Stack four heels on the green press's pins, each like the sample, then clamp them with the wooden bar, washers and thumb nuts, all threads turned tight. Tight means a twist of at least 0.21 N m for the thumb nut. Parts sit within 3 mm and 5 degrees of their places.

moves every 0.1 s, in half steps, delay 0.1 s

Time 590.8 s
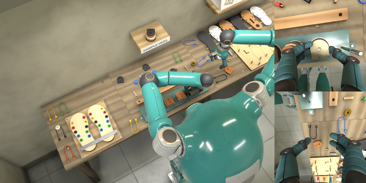C562 R603832469501600501454500589051t500466645i512533647m488533646e675774455 L567858441485594531595505531045t500532645i512473646m488466647e502790416

L500504500t500502500i500497500m500498500
Lt500503500i500496500m500496500
Lt500503500i500496500
Li500497500m500498500
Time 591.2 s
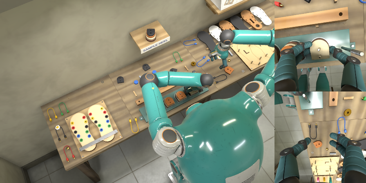C562 R603832470501600501454500589051t500466645i512533647m488533646e675774455 L567859441485594531595505530051t500534646i512470646m488463647e502791416

L500498500i500498500m500501500
L500486500
L499472502501498498500t500501500i500498500
L495448511500488496500i500497501
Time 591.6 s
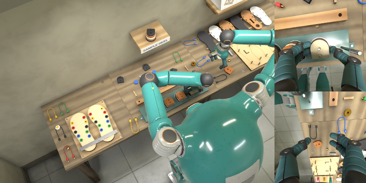C562 R603832469501600501454500589051t500466645i512533647m488533646e675774455 L567856441485594531595505531053t500536646i512468646m488464647e502789416

L490432527499474490500m500501500
L475456553496456483500
L459494576489442476500
L447512587483440475500
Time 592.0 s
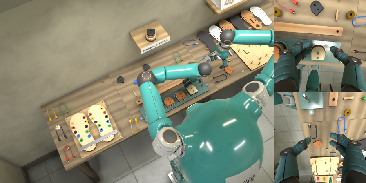C562 R603832469501600501454500589051t500466645i512533647m488533646e675774455 L562848452488597523581496559054t500536646i512465647m488464647e498787416

L442514591482440476500
L438512589481442481500
L437510583479444484500
L446514565483450489500
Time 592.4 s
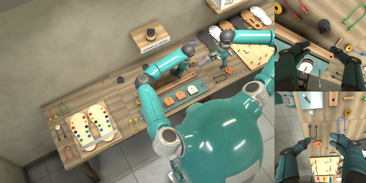C562 R603832469501600501454500589051t500466645i512533647m488533646e675774455 L549850471497600503547499588054t500536646i512465647m488464647e498791415

L459520545490460494500
L477520525495474497500
L491516511498486499500
hold
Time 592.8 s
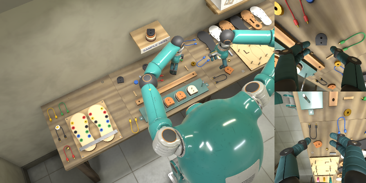C562 R603832469501600501454500589051t500466645i512533647m488533646e675774455 L543854477500600497527503596054t500536646i512465647m488464647e502793416

hold
hold
hold
hold
L499510502
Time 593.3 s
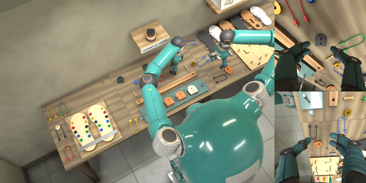C562 R603832469501600501454500589051t500466645i512533647m488533646e675774455 L543855477500600497527503596054t500536646i512465647m488464647e502793416

L499520502501502503500
L499530502
L499534502
L500534500
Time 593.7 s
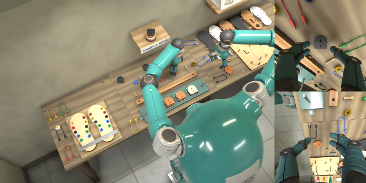C562 R603832469501600501454500589051t500466645i512533647m488533646e675774455 L543861477499600497527503596054t500536646i512465647m488464647e503796416

L500526500
L500518500
L500512500t500496500i500504500m500505500
L500508500t500495500i500505500
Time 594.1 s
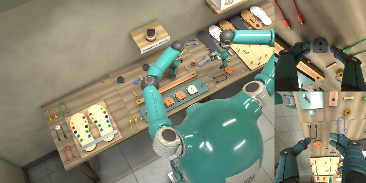C562 R603832469501600501454500589051t500466645i512533647m488533646e675774455 L543865477499600498527503596053t500536646i512466647m488465647e504798416

Lt500495500i500505500m500505500
Lt500495500i500505500m500506500
Lt500495500i500505500m500506500
Lt500495500i500505500m500506500
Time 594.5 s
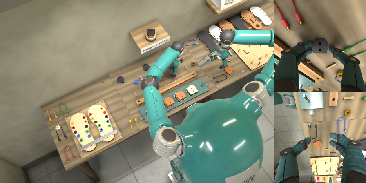C562 R603832469501600501454500589051t500466645i512533647m488533646e675774455 L543865478499600498527502596043t500532646i512472647m488472647e504798416

Lt500495500i500505500m500506500
Lt500494500i500505500m500506500
L499496497t500498500i500501500m500502500
L499486494497502501500t500494499i500502499m500503499
L505462477498514499500t500492497i500505498m500506497
